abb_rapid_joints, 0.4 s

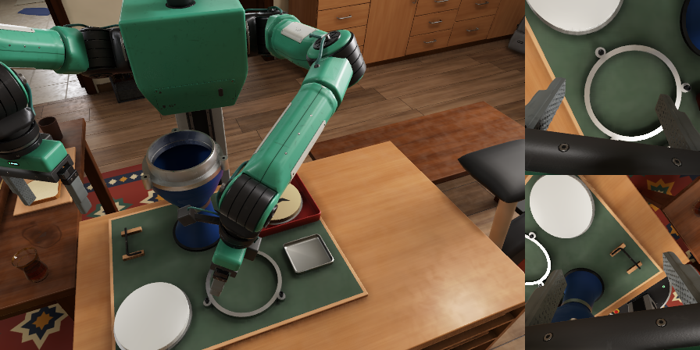R joints 125 43 -115 91 -65 90 68, 615 -260 316, 0 1 -100, -43 -90 -1, 101. L joints 103 8 -117 59 -48 73 103, 705 3 147, -15 -26 -95, -89 45 1, 94. Torso joints 562. Base. Camera 1113 7 753, -72 14 -68, 23 97 -4
T_ROB_R: MoveAbsJ [125.2,43.3,-115.0,90.9,-64.5,89.5,67.5], vmax, fine, tool0;
T_ROB_R: g_MoveTo 101.2;
T_ROB_L: MoveAbsJ [103.1,7.8,-116.5,58.6,-48.5,72.8,103.4], vmax, fine, tool0;
T_ROB_L: g_MoveTo 94.2;
Set_torso [562.5];
Set_base [0.0,0.0,0.0];

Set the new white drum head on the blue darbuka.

T_ROB_R: MoveAbsJ [122.8,41.3,-118.7,87.3,-63.6,85.0,83.4], vmax, fine, tool0;
T_ROB_L: MoveAbsJ [101.1,3.2,-116.3,54.4,-47.7,69.7,109.4], vmax, fine, tool0;
Set_base [0.1,-0.1,0.0];
